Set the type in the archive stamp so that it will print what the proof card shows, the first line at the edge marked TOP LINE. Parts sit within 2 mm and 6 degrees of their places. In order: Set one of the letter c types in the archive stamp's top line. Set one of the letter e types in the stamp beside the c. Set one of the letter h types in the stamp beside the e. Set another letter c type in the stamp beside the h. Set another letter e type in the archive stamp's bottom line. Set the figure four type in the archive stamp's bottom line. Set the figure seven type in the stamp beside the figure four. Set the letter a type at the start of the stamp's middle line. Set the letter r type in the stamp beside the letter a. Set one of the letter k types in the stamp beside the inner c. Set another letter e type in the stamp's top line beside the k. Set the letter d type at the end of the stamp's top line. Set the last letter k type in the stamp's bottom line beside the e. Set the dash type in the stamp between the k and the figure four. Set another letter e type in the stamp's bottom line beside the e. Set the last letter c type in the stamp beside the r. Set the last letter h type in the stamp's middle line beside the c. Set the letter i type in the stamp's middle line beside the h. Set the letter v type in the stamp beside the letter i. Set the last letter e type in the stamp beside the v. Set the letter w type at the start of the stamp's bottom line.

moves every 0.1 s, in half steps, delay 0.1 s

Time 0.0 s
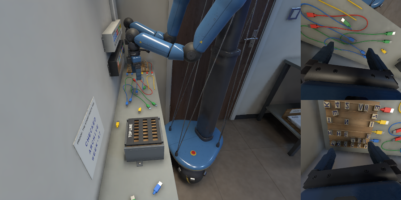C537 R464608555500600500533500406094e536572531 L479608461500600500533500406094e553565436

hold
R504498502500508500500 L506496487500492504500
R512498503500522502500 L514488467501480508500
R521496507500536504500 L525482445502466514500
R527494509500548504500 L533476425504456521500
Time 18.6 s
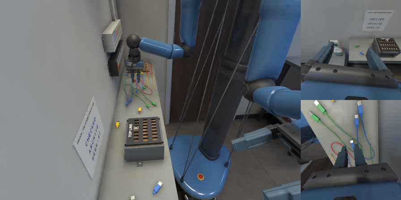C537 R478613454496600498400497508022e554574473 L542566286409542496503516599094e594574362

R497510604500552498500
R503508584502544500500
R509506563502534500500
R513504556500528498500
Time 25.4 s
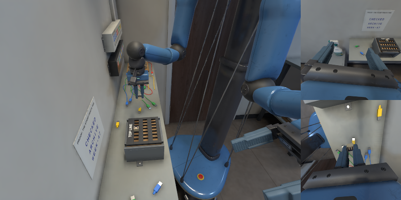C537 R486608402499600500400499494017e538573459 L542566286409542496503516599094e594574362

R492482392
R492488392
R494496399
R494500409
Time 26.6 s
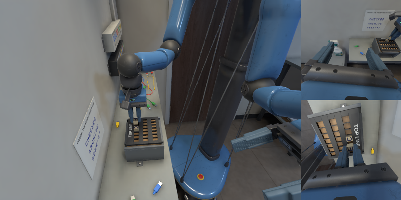C537 R484606361500600499400499495017e524560429 L542566286409542496503516599094e594574362

R500522500
R500516500
R500512502
R502510502
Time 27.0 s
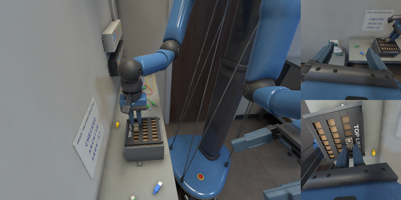C537 R484610361500600500400500495017e525560430 L542566286409542496503516599094e594574362

hold
R500502500
hold
hold
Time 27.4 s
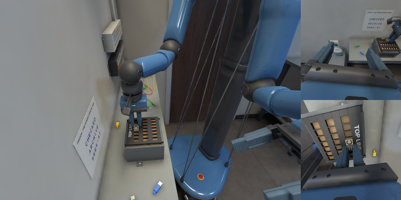C537 R484612361500600500400500495017e525560430 L542566286409542496503516599094e594574362

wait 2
R500502500
R500506500500500498510
R500504500500500498508
hold
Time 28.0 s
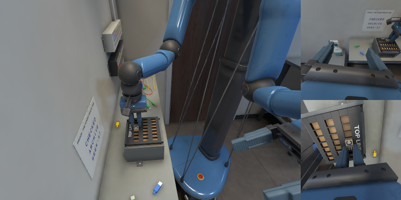C537 R484612361500600500400500495017e524560430 L542566286409542496503516599094e594574362

hold
R500496500
R502480502
R500464510500500502505
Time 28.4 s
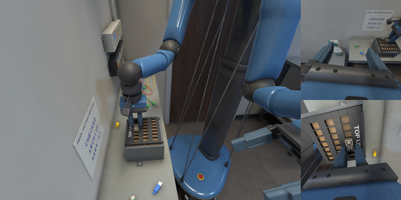C537 R484612361500600500400500495025e524560430 L542566286409542496503516599094e594574362

R498468540
R495480574
R492494596
R491502604
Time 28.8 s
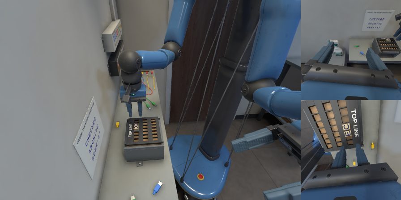C537 R483606372499600499400499495030e526564436 L542566286409542496503516599094e594574362

R492504607
R492506607
R492508607
R493510605
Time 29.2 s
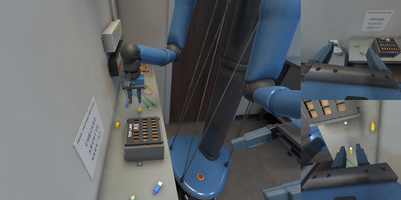C537 R481607396500600499400500495030e532570452 L542566286409542496503516599094e594574362

R493510605
R492510607
R494510607
R495508605
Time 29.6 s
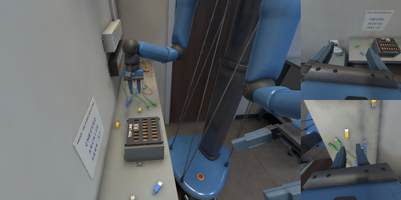C537 R480609420500600499400500495030e540574464 L542566286409542496503516599094e594574362

R495508605
R495508605
R492508607
R492508607
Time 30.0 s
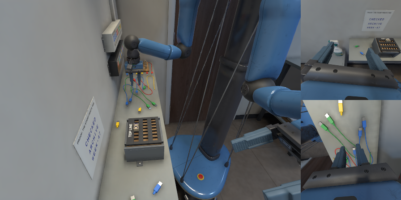C537 R478611443500600499400500495030e549574472 L542566286409542496503516599094e594574362

R492508607
R494508607
R492508607
R492508607
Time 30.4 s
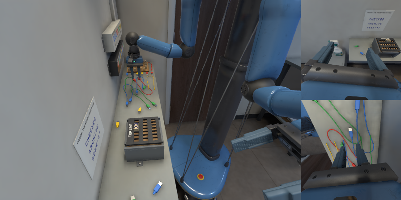C537 R477612467500600499400500495030e554574473 L542566286409542496503516599094e594574362

R492508607
R492508607
R492508607
R492510609502498498500
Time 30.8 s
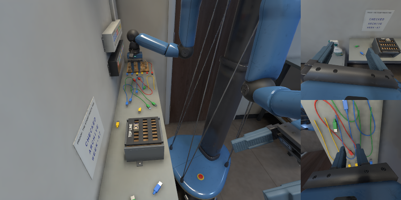C537 R476614490500600499400500495030e552574471 L542566286409542496503516599094e594574362

R492508609
R492508609
R492508609
R492508609
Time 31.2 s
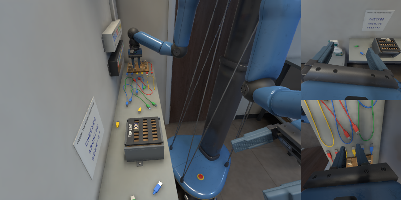C537 R475616514500600499400500494030e544574475 L542566286409542496503516599094e594574362

R492508609
R492506609
R492506609502500500500
R492508609
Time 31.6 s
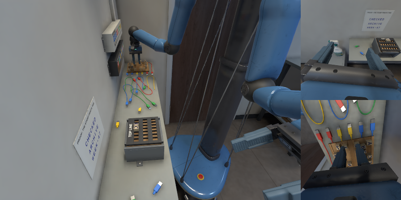C537 R474618537500600499400500494030e534572485 L542566286409542496503516599094e594574362

R492508609
R490506606
R478508598
R469512581
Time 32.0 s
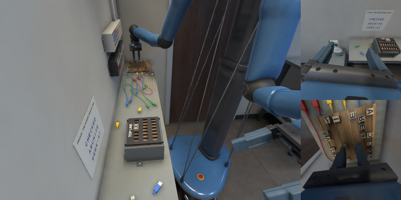C537 R472620560500600499400500494030e525567499 L542566286409542496503516599094e594574362

R473524552
R483532521
R491522504
R496506499
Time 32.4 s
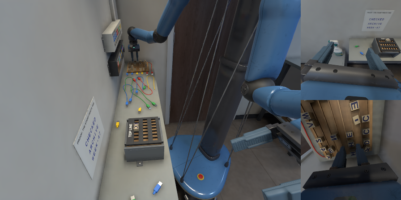C537 R467626570500600499400500494030e519561509 L542566286409542496503516599094e594574362

hold
hold
R500512502
R500524500
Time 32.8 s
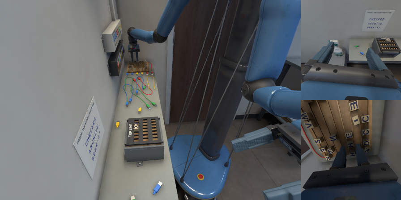C537 R467626570500600500400500494030e518560509 L542566286409542496503516599094e594574362

R500522500
R500516500500500500483
R500510500
R500506500
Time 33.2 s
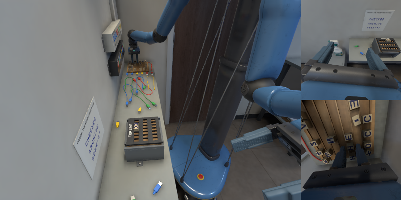C537 R467631570500600500400500494030e518560510 L542566286409542496503516599094e594574362

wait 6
R500502498
hold
hold
R500488498
R500474498
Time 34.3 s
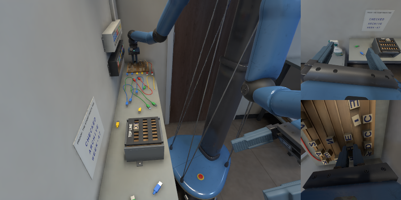C537 R467631570500600500400500494017e518560510 L542566286409542496503516599094e594574362

R500460500
R503452495
R518454471
R534462444
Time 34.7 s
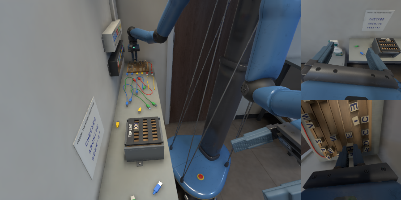C537 R467623569500600500400500494017e519561508 L542566286409542496503516599094e594574362

R530476416
R515486397
R509492389
R507492389
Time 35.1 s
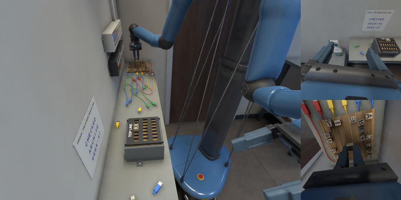C537 R472617552500600500400500494017e528569495 L542566286409542496503516599094e594574362

R504492391
R504492393
R506492391
R507492389
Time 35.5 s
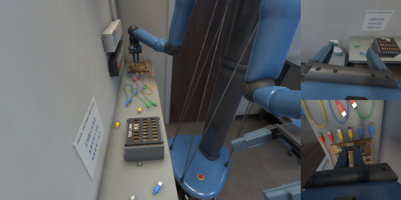C537 R474615528500600500400500494017e537573481 L542566286409542496503516599094e594574362

R507492389
R506492391
R504492391
R504492391
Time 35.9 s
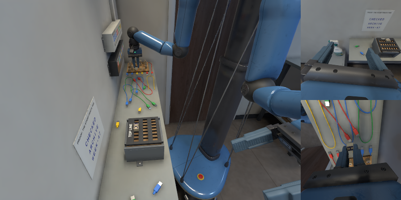C537 R475613504500600501400500494017e546574473 L542566286409542496503516599094e594574362

R504492391
R507492389
R507494389
R504494391
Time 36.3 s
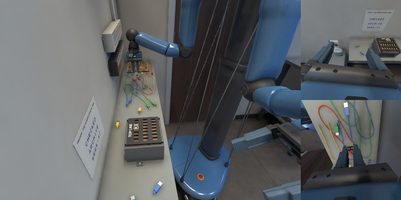C537 R476611479500600501400500494017e553574472 L542566286409542496503516599094e594574362

R504494391
R505496389498502500500
R505498389
R505498389
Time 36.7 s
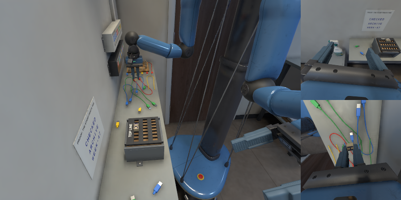C537 R478610455500600501400500495017e552574473 L542566286409542496503516599094e594574362

R505498389
R505498389
R505496389
R505494387
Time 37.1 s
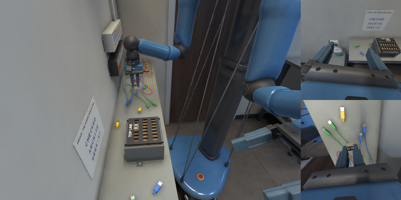C537 R479610431500600501400500495017e545574469 L542566286409542496503516599094e594574362

R505490389
R505488389
R507484389
R509482389
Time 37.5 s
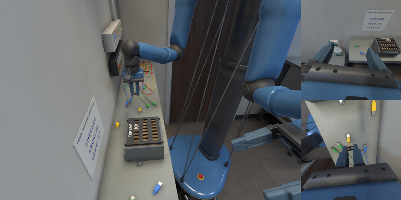C537 R480608407500600501400500495017e536572459 L542566286409542496503516599094e594574362

R509482389
R508486391
R509494398
R507500407
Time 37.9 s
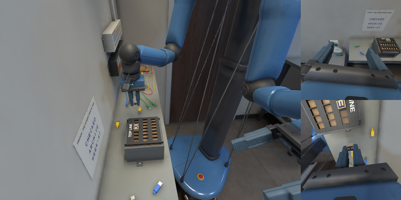C537 R482604383500600500400500495017e528567444 L542566286409542496503516599094e594574362

R505504427
R504506452
R503506476
hold
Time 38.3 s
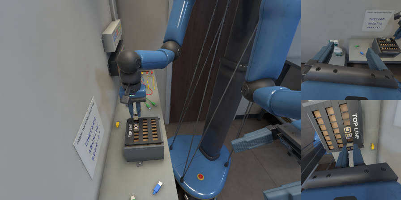C537 R484605367500600500400501495017e525562433 L542566286409542496503516599094e594574362

hold
hold
hold
hold
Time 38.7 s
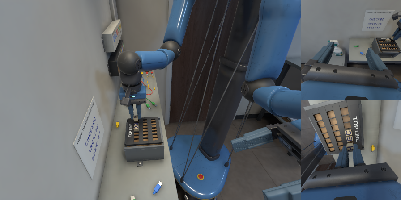C537 R484605366500600500400500495017e525562432 L542566286409542496503516599094e594574362

R500512500
R500524500
R500522502
R500514502
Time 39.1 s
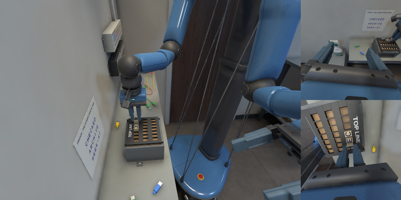C537 R484609366500600500400500495017e525562433 L542566286409542496503516599094e594574362

R500512500
R500510500
R500506500
hold
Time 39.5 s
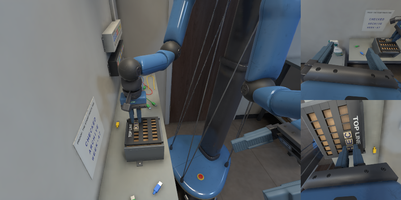C537 R484611366500600500400500495017e525562433 L542566286409542496503516599094e594574362

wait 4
R500498500
hold
hold
hold
R502502500
R502504500500500500510
R500504500500500500508
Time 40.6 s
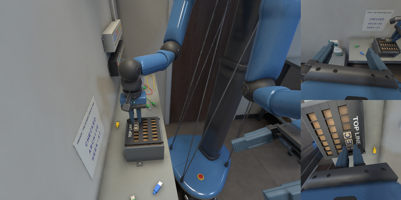C537 R484612366500600500400500495017e525562433 L542566286409542496503516599094e594574362

hold
hold
hold
hold
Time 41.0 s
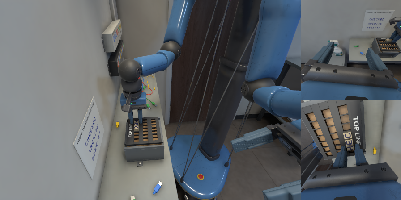C537 R484612366500600500400500495025e525562433 L542566286409542496503516599094e594574362

R500496502
R500478502
R500464510500500500505
R495468542
